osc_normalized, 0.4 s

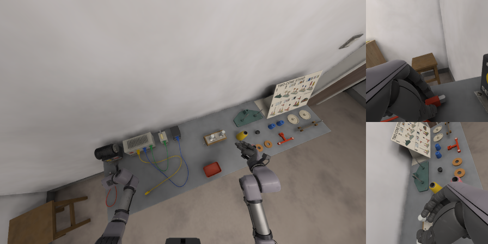R 392 -306 286, 73 53 -43, 28 -80 -53, 22, tips 15 28 124, 22 66 125, 5 65 125, -11 40 66, -27 38 59. L 235 496 17, 24 31 -92, 55 -82 -13, 11, tips 16 -33 125, 21 -59 126, 5 -60 125, -11 -40 66, -27 -38 59. Base. Head 0 65. Camera 221 0 938, 42 0 -91, 0 -100 0

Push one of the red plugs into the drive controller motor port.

[0.000, 0.000, 0.000, 0.000, 0.000, 0.000, 0.55, 0.000, 0.000, 0.000, 0.000, 0.000, 0.000, 0.000, 0.000, 0.000, 0.000, 0.000, 0.000, 0.000, 0.000, 0.000, 0.000, 0.000, 0.000, 0.000, 0.000, 0.000, 1.00, 0.007, -0.077, -0.031, -0.002, 0.046, -0.018, 0.000, 0.031, -0.016, 0.000, 0.000, -0.010, 0.000, 0.000, -0.006, 0.000, 0.000, 0.000, 0.000, 0.000]
